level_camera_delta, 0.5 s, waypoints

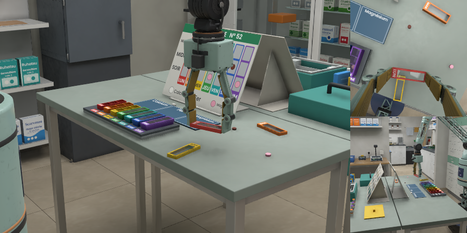R 93 469 1436, 1 100 -1, 78 -1 -62, 109. Base. Camera 546, 0 30 95, 100 1 0

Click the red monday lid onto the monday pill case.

R371501641501441502490 B500500500
